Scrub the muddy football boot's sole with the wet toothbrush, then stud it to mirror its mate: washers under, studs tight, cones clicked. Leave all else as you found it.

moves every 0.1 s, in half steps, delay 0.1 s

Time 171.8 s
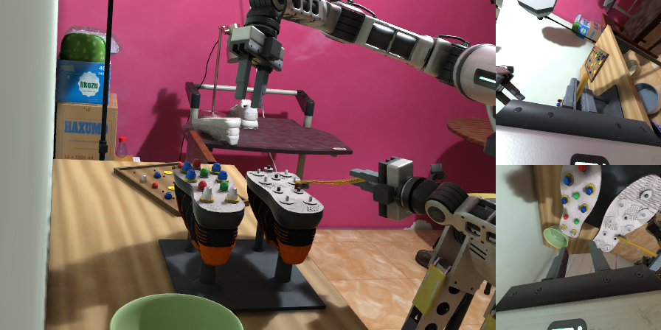C517 R505559536493588454565539565040e556521616 L563593549437508577519598505008e652591458

L502476501
L494456504
L461464516
L427486532
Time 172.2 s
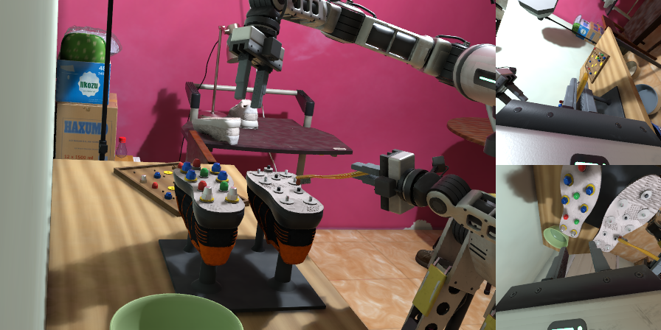C517 R506559536493588454565539565040e556521616 L563588549437509577521598505007e652593460

L411496540500502500500
L417500536
L449516522
L484534506
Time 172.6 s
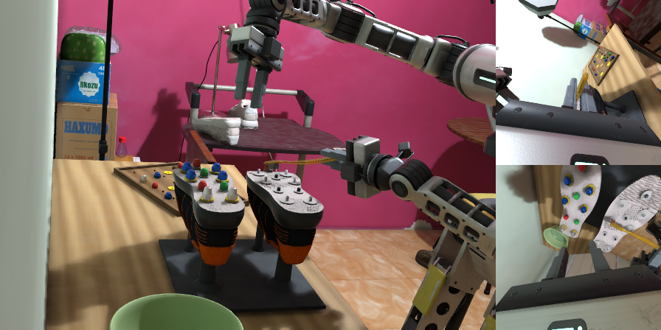C517 R505559536493588454565539565040e556521616 L546586557438509578521598505007e635596470

L499534497
L497526497
L473512493
L459506489
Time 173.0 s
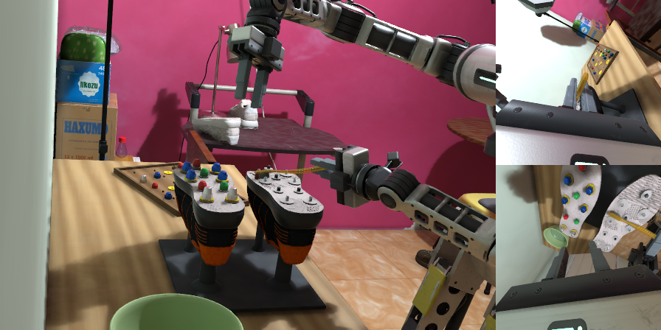C517 R506559536493588454565539565040e556521616 L544592558438508578520598505007e633596470

L500504500
L549502513
L514502504
L459502489e457468484
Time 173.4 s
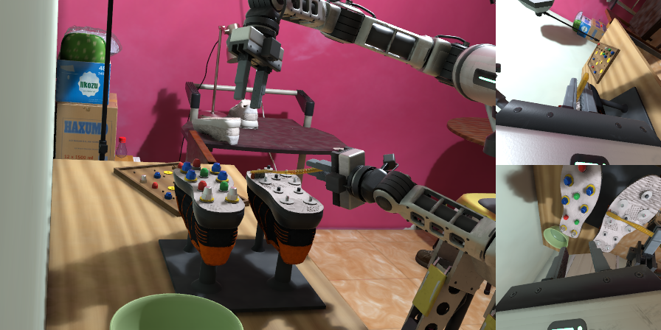C517 R505559536493588454565539565040e556521616 L544592558438509578520598505008e633596469

L486502496501502498500e479476482
L542502509e529510497
L515502505e504498495
L459500489e464478493
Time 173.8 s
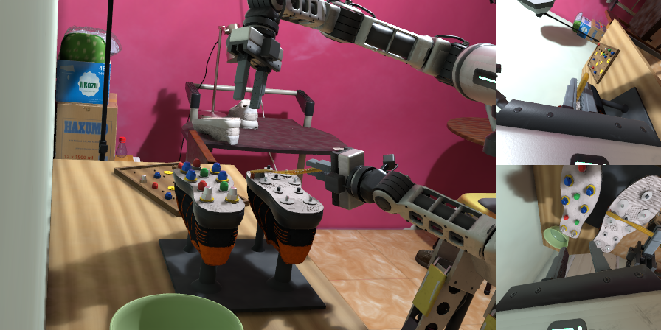C517 R505559536493588454565539565040e556520616 L544592558438508578519598505008e632593467

L485502495e492496499
L541502511
L516502503
L462502488
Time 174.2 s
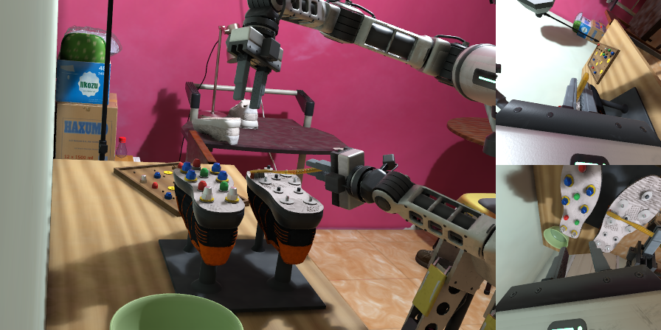C517 R505559536493588454565539565040e556521616 L544592558438508578520598505008e631593467

L486502496e492494499
L541502511
L515502505
L460500487e466478494
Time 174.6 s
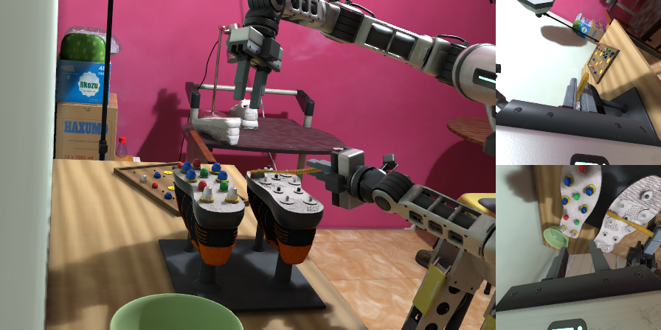C517 R505559536493588454565539565040e555520616 L544593558438508578519598505008e631593467

L486502496e492496499
L543502512e538524508
L515502505e508502497
L459500489e464476493
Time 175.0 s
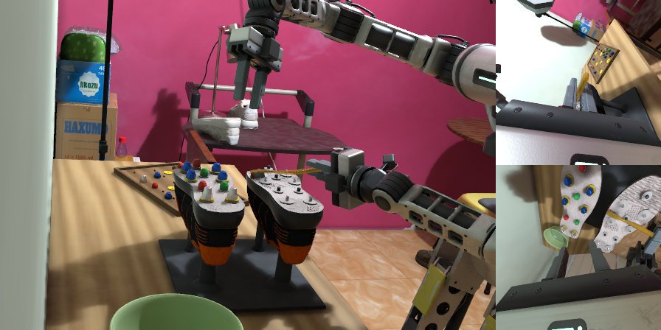C517 R505559536493588454565539565040e556521616 L544593558438508578519598505008e631593466

L486502496e492496499
L543502512e540526509
L520502504e512504498
L460502487e463472490
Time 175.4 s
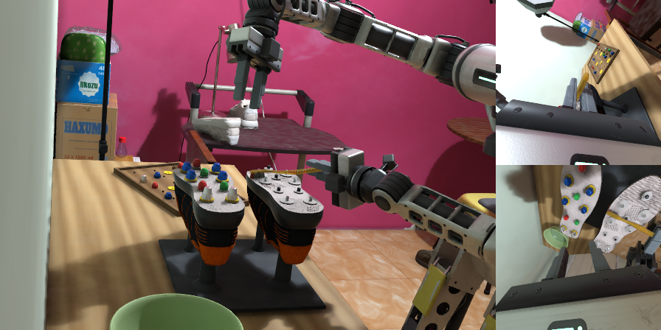C517 R505559536493588454565539565040e556521616 L544593558438508578519598505008e631592466

L475502492e481486494
L541502511e536526507
L541500511e531520505
L480500496e475480492
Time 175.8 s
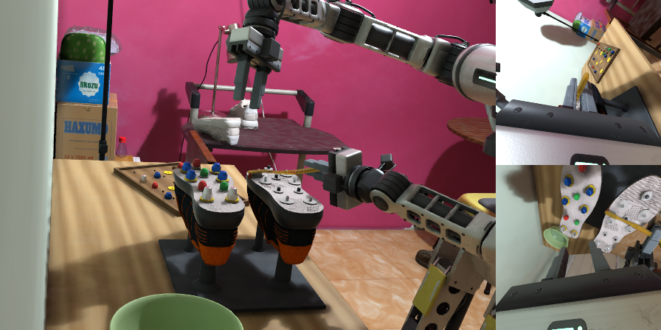C517 R505560536493588454565539565040e556521616 L543593558438508578519598505008e630592466

L453502488e458470491
L502502501e510510507
L553500514e555542519
L516502503
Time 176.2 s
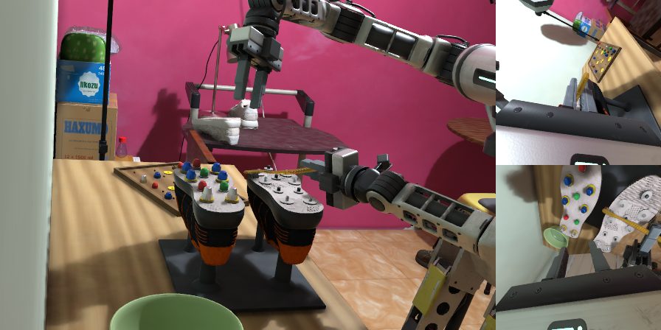C517 R505559536493588454565539565040e556520616 L540592557438508578520598505008e628590465

L457502488e467482496
L477502492e487494501
L541502511e537524510
L551502513e543526508
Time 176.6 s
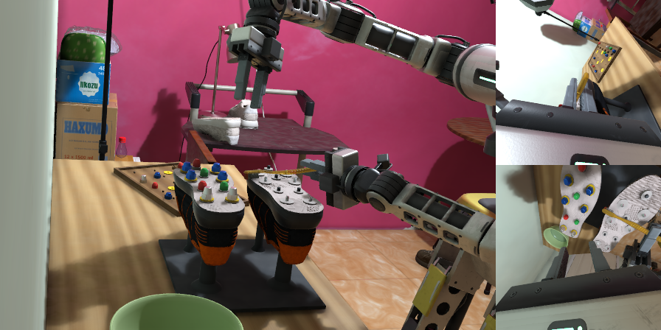C517 R505560536493588454565539565040e556521616 L540592557438508578520598505008e628591466

L522500505e518510503
Le504502502
hold
L496502498
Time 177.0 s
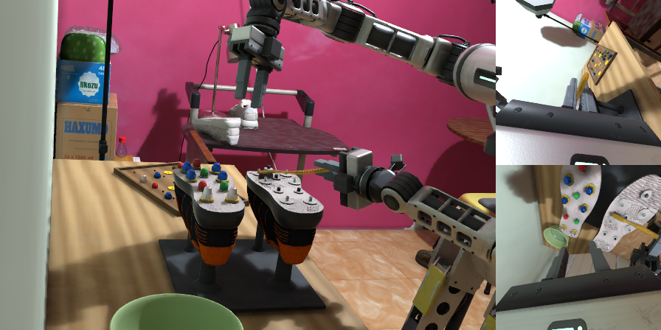C517 R505559536493588454565539565040e556520616 L546592558438508578519598505007e634594467

L469502491
L442502483501498498500
L485502495
L545502513
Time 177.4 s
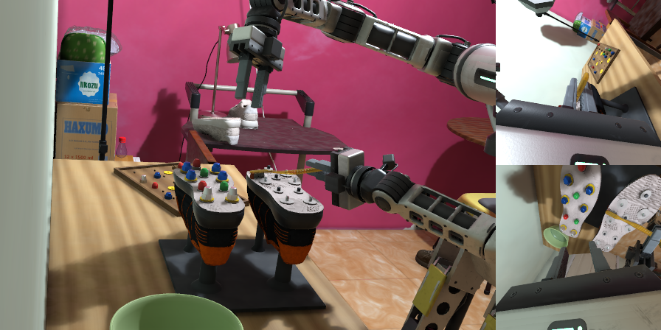C517 R506559536493588454565539565040e556520616 L540592557438508578519598505008e628591466

L526502505
L464500489
L463502490
L525502507
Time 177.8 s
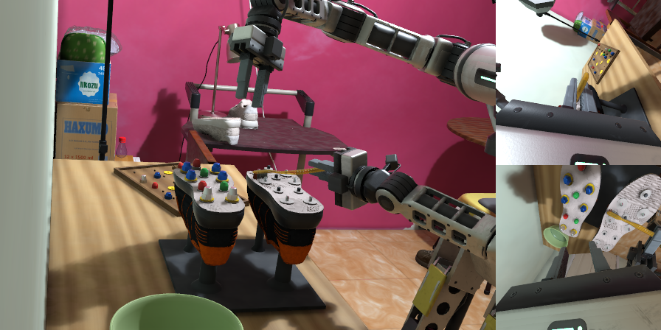C517 R506559536493588454565539565040e556520616 L541592557438508578519598506008e628590466

L547502512
L494502498
L451500487e458472491
L490502498e497502503
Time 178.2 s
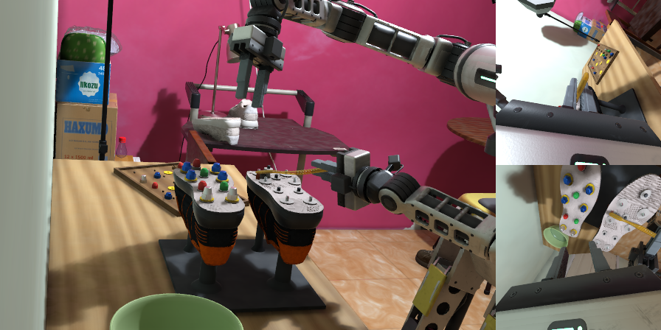C517 R506559536493588454565539565040e556520616 L543592557437508578519598506008e630591466

L549502513e547536516
L526502505e522514505
L463500490e464472489
L463502490e466476492
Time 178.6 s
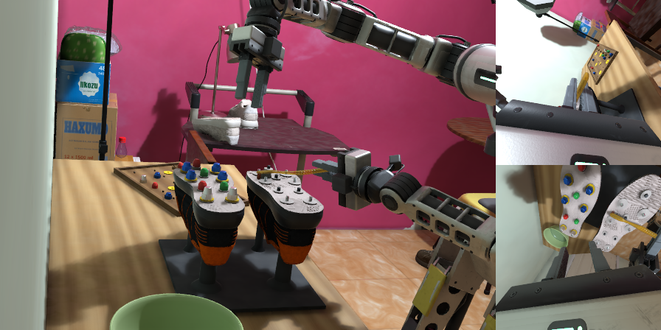C517 R506559536493588454565540565040e556520616 L545592558437508578519598505008e632593466

L524502506e525518507
L559492515
L540468509
L507458509500500500500
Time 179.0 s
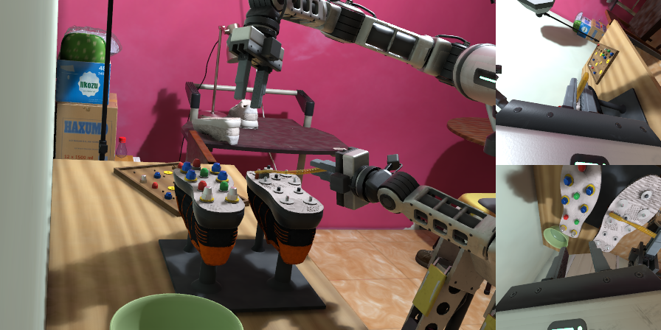C517 R506559536493588454565539565040e556521616 L546592558438508578520598505007e633594467

L490476524498500504500
L489500530
L495524517498500504500
L498534504499500502500
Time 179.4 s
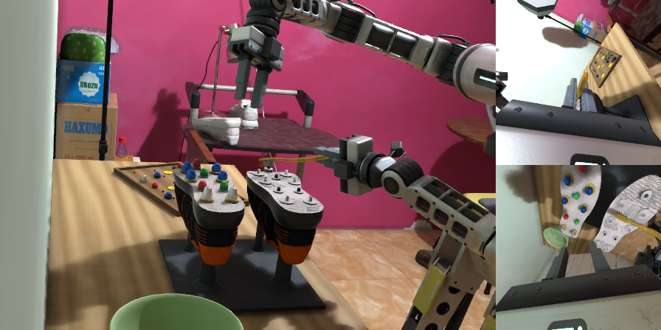C517 R505559536493588454565539565040e556520616 L545587562437508578519598505007e632597473

L499530497
L488522497
L461512490
L459506489
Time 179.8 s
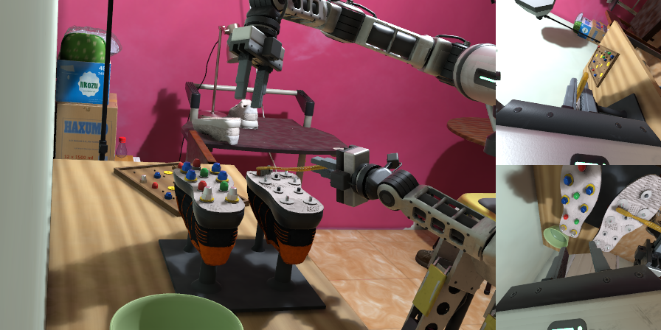C517 R506559536493588454565539565040e556520616 L544593563437507578517599505007e631596471

L512504503
L541504511
L493502497
L463502490
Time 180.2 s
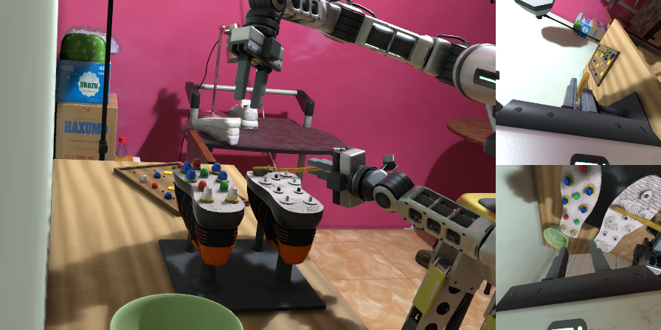C517 R506559536493588454565539565040e556521616 L544593563437507577516599504008e631596471

L508504501
L540504509
L493502497
L461502490
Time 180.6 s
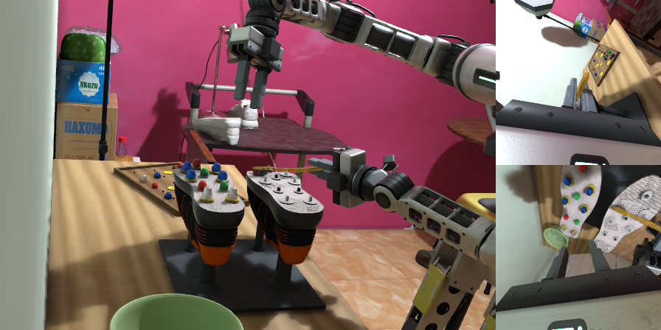C517 R506559536493588454565539565040e556521616 L544593563437507577516599504008e631596471

L508504501
L539504510
L494502498
L463502490
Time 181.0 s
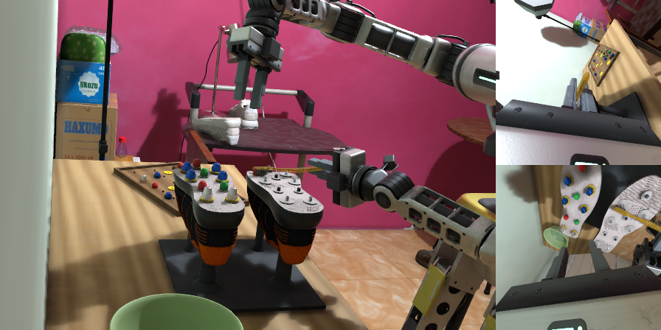C517 R506559536493588454565539565040e556521616 L544593563437507577516599504008e631596471

L506504501
L537504510
L494502498
L461502490
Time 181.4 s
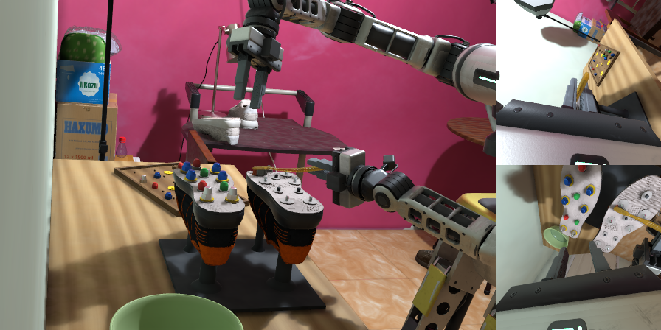C517 R505559536493588454565539565040e556521616 L544593563437507577516599504008e631596471

L502504501
L547504512
L542502509
hold
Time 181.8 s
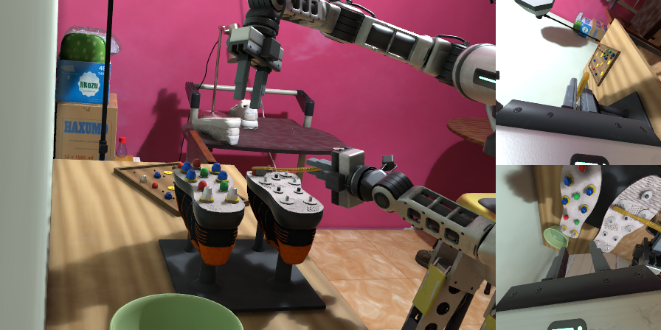C517 R505559536493588454565539565040e556521616 L544593563437507577516599504008e631596471

hold
hold
hold
L465504491
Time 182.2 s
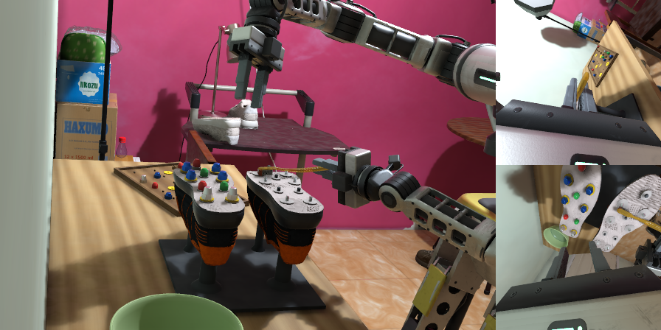C517 R506559536493588454565539565040e556520616 L546593563437507577517599504008e633597471

L439504485
L485504495
L544502510
L518502503
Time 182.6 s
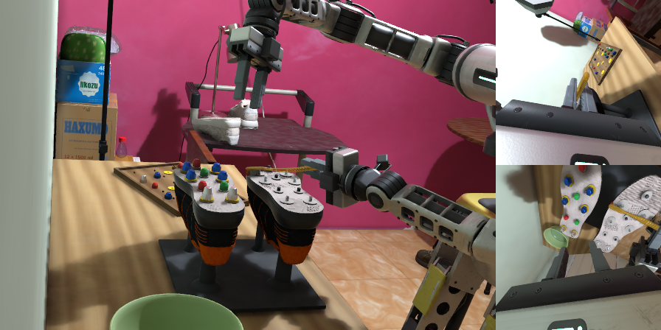C517 R505560536493588454565539565040e556520616 L541593562437508578517598504008e626592469

L461502490
L481504494
L541504511
L525502507
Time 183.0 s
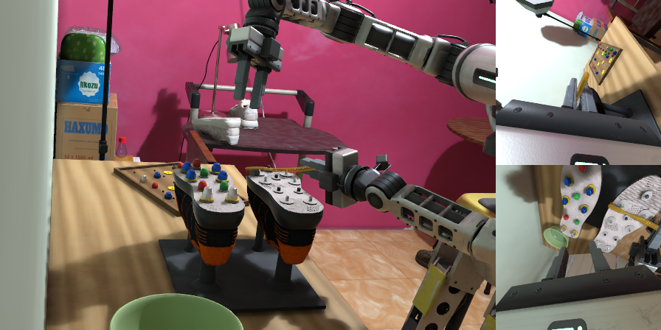C517 R505560536493588454565539565040e556520616 L541593562437507578516599504008e626592469

L463502490502500496500
L475504492
L538502508
L532502507
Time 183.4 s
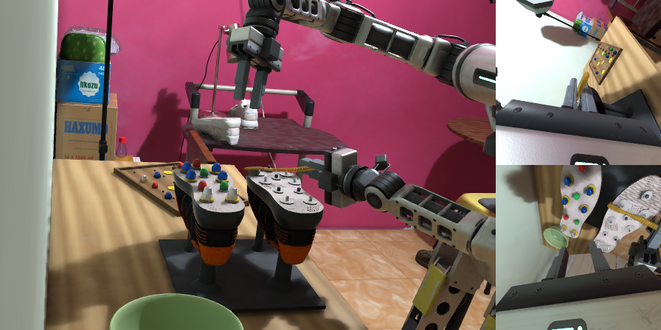C517 R505560536493588454565539565040e556520616 L540593562437507578517599504008e625591468

L468502493
L471504492
L532504507
L535502509
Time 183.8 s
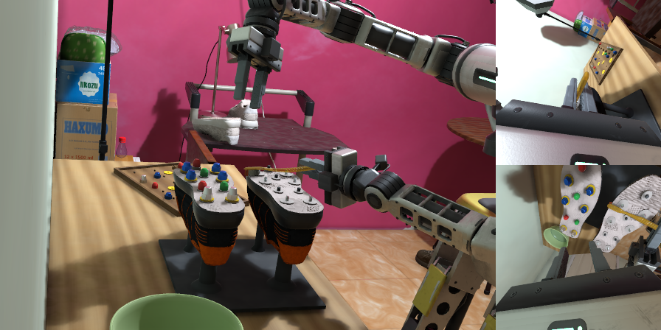C517 R505560536493588454565539565040e556520616 L540593561437507578516599504008e625591468

L475502493
L468502493
L527504507
L537502510
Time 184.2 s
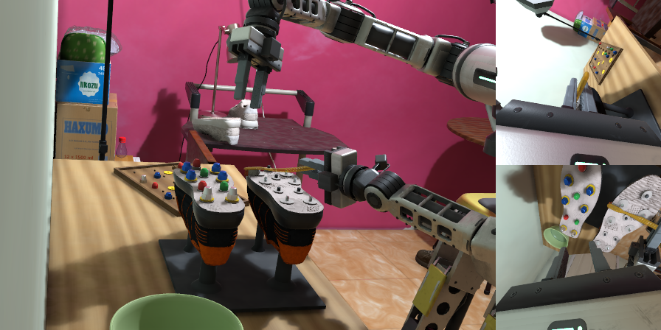C517 R505560536493588454565539565040e556520616 L540593562437507578516599504008e625591468

L481502494
hold
L520504504
L541504511
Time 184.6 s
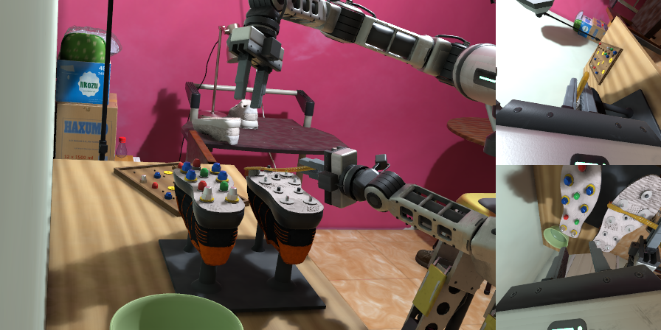C517 R505559536493588454565539565040e556520616 L539593561437507578517599504008e625591468

L486502496
L463502490
L510502502
L549502513
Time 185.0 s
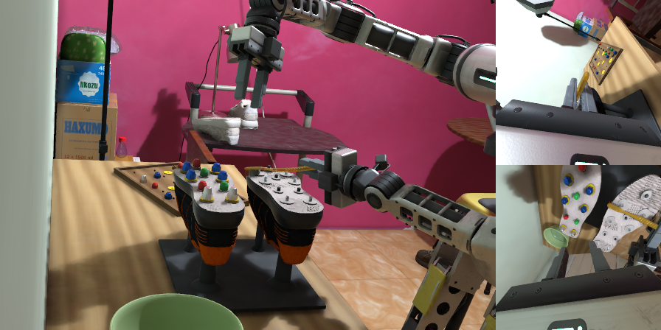C517 R505559536493588454565539565040e556520616 L539593561437507578517599504008e625591468

L538502508
hold
L502504501
hold
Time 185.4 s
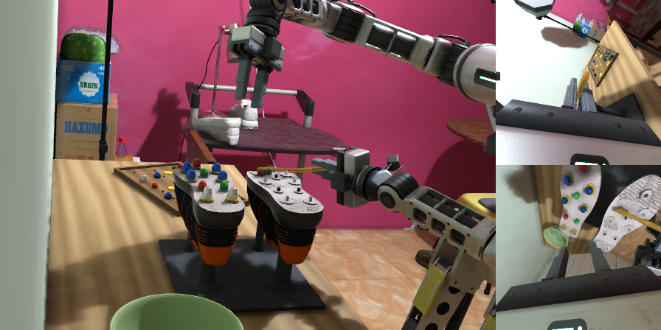C517 R505559536493588454565539565040e556520616 L545593563437507578516599504008e632596471

L502492501
L502466501
L492444483504494495500
L469438445510484491500
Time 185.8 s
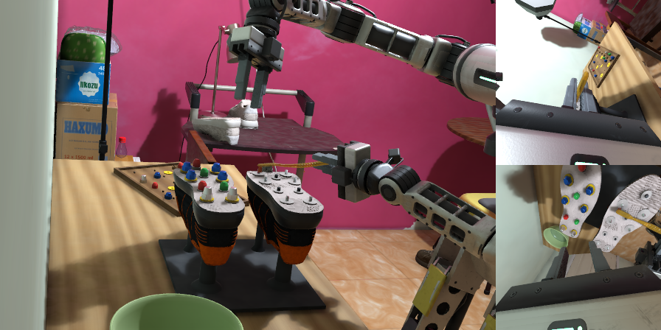C517 R505559536493588454565539565040e556521616 L545588562437508577518598505007e632597472

L454438415514476487500
L449438406517472486500
L449440406518472484500
L447442405519472486500
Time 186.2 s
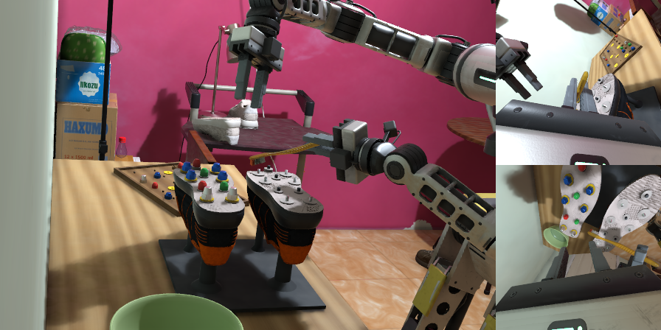C517 R505559536493588454565539565040e556520616 L535575544425507566526594520007e634598473

L447446401521472487500
L446456398521472487500
L445468396520472489500
L444484393521472492500
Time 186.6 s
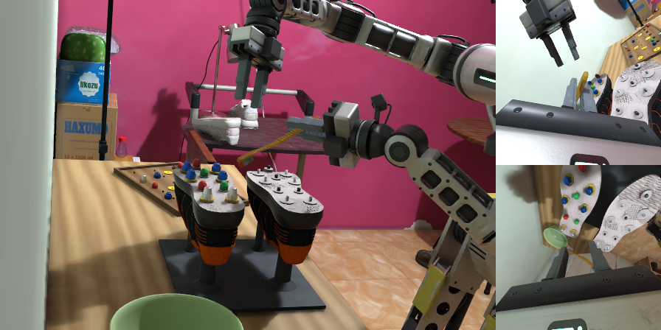C517 R505559536493588454565539565040e556520616 L524564522414506550530587540007e630597473

L443498390523472492500
L445514391523472492500
L446530394523472492500
L448544399522472494500
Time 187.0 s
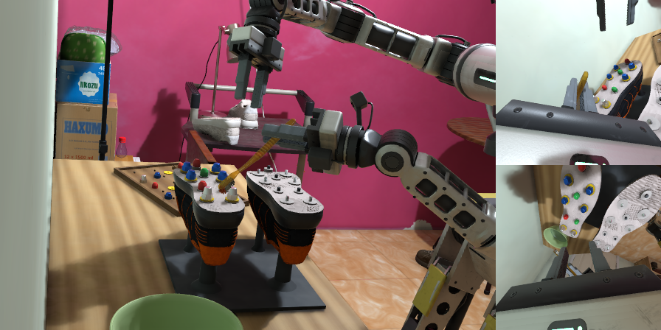C517 R505559536493588454565539565040e556520616 L512565498405505532524576560007e628595473

L451552402523472497500
L453558403523472497500
L454564406523472497500
L455568408524474500500
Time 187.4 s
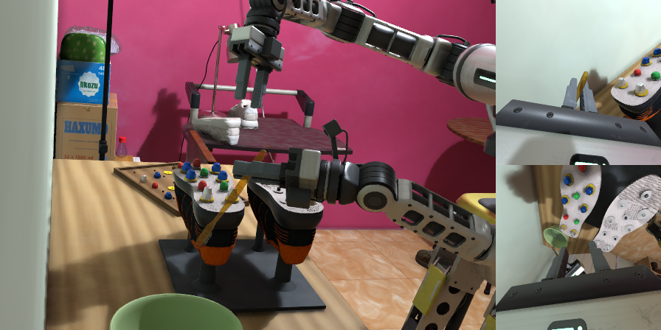C517 R505559536493588454565539565040e556520616 L501577476401504513513563577007e625595475

L462570422522476501500
L475568448517478501500
L484566471514482502500
L486562481513486501500
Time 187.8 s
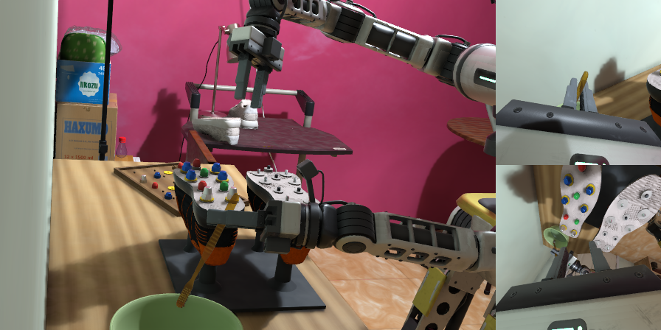C517 R505559536493588454565539565040e556520616 L494591462400502497498550587007e620593476

L494558484508490501500
L500554489
L503550493
L501546498501500498500
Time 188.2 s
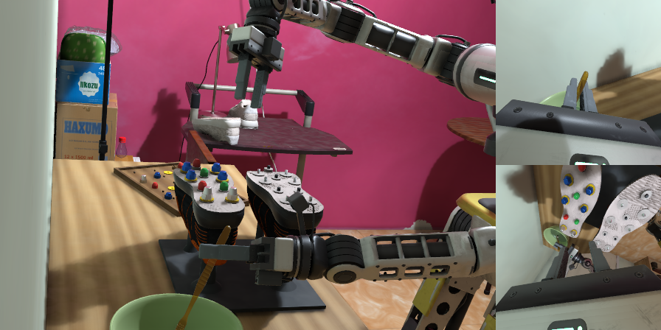C517 R505559536493588454565539565040e556520616 L493604459400501491492546589007e618586469

L500546500
L499540502
L499524502
hold
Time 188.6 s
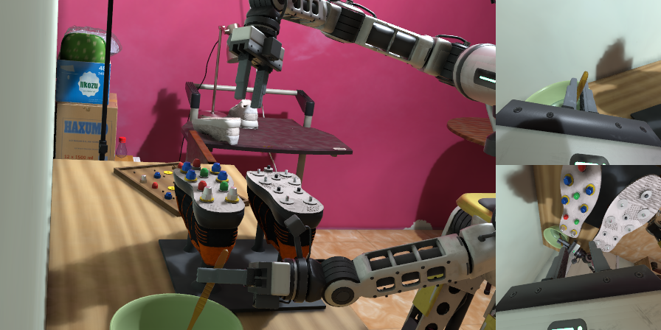C517 R505559536493588454565539565040e556520616 L493613459400502491493545589007e614584469

hold
hold
L500476500
L500448500
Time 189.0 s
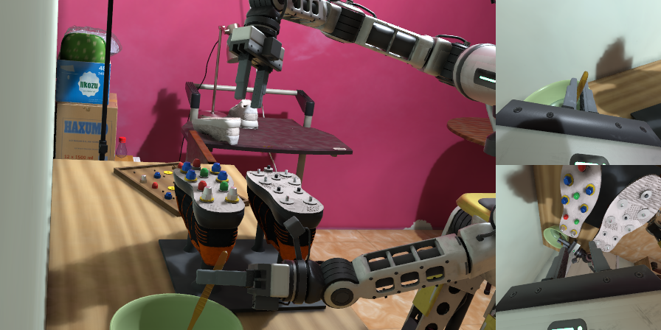C517 R505559536493588454565539565040e556520616 L493612459400502491493545589007e614584469

L502440501498502499500
L502444505496504500500
L501444507494506499500e516532524
L503442512494508499500e510546552
